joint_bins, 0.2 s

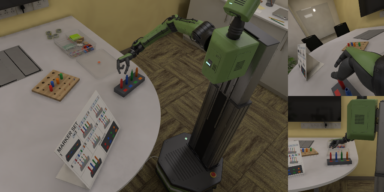R joints -34 69 78 34 122, 404 -462 166, 37 74 -57, 91 -40 7, 9, tips 15 29 125, 16 64 126, 6 43 73, -10 40 66. Torso joints 759. Base. Camera 971 715 1247, -39 -60 -70, -88 47 8

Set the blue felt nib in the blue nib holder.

130 129 167 52 116 24 128 128 128 128 128 128 128 128 128 128 128 128 128 128 128 128
